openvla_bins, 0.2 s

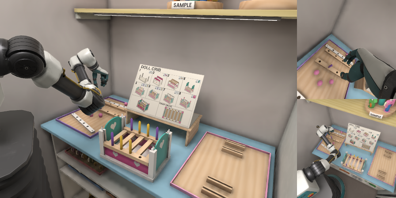R -308 -87 1172, -7 92 38, 52 -29 80, 36, tips 15 21 125, 24 72 125, 6 72 125, -9 40 66, -21 39 59. Base. Camera 601, 3 -92 -40

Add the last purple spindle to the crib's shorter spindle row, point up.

123 144 147 129 133 127 96 128 128 128 128 128 128 128 128 128 128 128 128 128 128 128 128 128 128
